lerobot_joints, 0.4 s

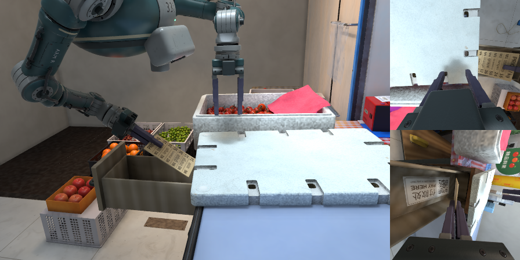R joints -45 0 -65 80 73 69 16, 64 19 885, 83 0 -56, 56 0 83, 2. L joints 77 24 -93 112 75 -82 11, 273 32 993, 0 -9 -100, -98 -20 1, 52. Torso joints 675. Camera 375 -784 1237, -22 91 -34, 97 22 -5
{"right_j1.pos": -45.4, "right_j2.pos": -0.1, "right_j3.pos": -65.4, "right_j4.pos": 79.9, "right_j5.pos": 73.1, "right_j6.pos": 68.6, "right_j7.pos": 15.6, "right_grip.pos": 3, "left_j1.pos": 76.5, "left_j2.pos": 23.7, "left_j3.pos": -93.4, "left_j4.pos": 112.0, "left_j5.pos": 75.0, "left_j6.pos": -81.5, "left_j7.pos": 10.5, "left_grip.pos": 65, "t1.pos": 675.4}

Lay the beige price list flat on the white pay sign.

{"right_j1.pos": -36.6, "right_j2.pos": -4.8, "right_j3.pos": -58.6, "right_j4.pos": 68.4, "right_j5.pos": 80.5, "right_j6.pos": 60.1, "right_j7.pos": 18.5, "right_grip.pos": 0, "left_j1.pos": 76.5, "left_j2.pos": 23.7, "left_j3.pos": -93.4, "left_j4.pos": 112.0, "left_j5.pos": 75.0, "left_j6.pos": -81.5, "left_j7.pos": 10.5, "left_grip.pos": 65, "t1.pos": 675.5}
